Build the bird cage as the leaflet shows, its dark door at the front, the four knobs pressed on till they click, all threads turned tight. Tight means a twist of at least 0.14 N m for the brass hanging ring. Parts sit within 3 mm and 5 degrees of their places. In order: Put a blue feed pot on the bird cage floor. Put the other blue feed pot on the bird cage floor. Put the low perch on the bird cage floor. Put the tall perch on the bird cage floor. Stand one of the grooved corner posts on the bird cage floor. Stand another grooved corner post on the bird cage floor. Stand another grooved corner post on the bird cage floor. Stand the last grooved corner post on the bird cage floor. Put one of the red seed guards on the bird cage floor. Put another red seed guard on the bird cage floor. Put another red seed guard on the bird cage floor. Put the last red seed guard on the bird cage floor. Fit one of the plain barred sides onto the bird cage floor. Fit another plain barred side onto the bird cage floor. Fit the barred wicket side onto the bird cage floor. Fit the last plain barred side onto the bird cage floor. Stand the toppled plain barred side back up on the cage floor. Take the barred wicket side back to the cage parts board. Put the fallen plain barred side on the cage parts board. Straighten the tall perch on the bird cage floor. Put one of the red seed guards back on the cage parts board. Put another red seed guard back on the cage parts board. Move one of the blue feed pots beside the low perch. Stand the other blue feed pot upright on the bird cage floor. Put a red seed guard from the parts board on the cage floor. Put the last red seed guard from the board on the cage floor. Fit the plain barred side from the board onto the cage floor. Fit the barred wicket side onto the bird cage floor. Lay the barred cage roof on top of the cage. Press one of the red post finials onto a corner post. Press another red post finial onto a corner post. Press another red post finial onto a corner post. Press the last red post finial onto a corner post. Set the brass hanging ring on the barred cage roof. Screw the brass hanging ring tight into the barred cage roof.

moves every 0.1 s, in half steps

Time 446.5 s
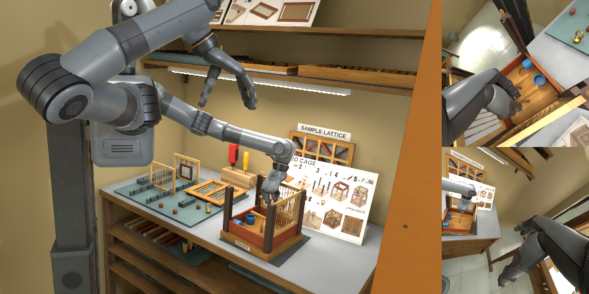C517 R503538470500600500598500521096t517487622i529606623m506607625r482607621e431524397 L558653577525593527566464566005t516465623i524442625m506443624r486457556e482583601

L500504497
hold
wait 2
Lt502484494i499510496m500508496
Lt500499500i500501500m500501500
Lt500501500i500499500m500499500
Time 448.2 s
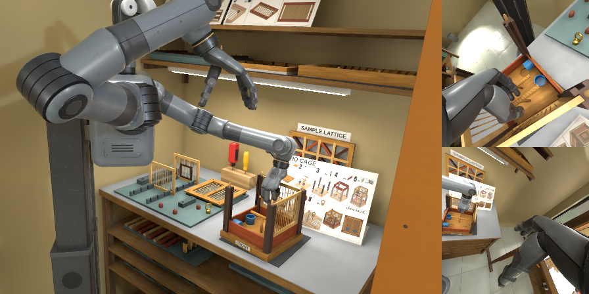C517 R503538469500600500598500521096t517487622i529606623m506607625r482607621e431524397 L558649576525593527566463566023t517473623i525433625m506434624r487460566e482581602

L497444500r500500501
L492444504499492502500
L485452506494480505500
L480466507490470507500
L476480509488466509500
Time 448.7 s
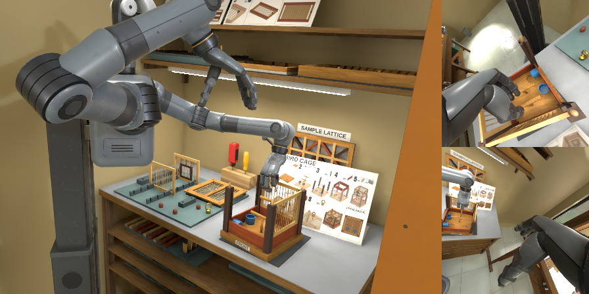C517 R503538469500600500598500521096t517487622i529606623m506607625r482607621e431524397 L554636578517595525555469578023t517473623i525433624m506434624r487460566e480579608

L476488509488466509500
L476492509490466507500
L477492508488466506500
L475490507486466505500
L477490508488466503500
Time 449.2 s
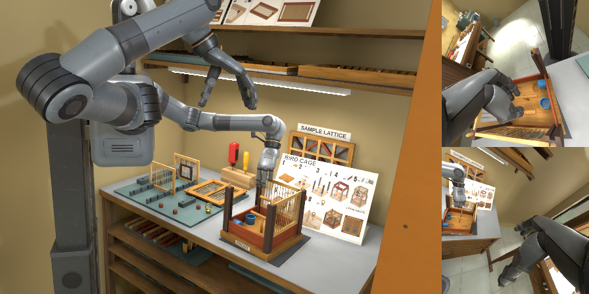C517 R503538469500600500598500521096t517487622i529606623m506607625r482607621e431524397 L547634579505598518528482594023t517473623i525433624m506434624r487460566e471583615

L476490505488466503500
L476490505486466502500
L476488505486466502500
L478488503487466500500
L478488503488466499500e450506527
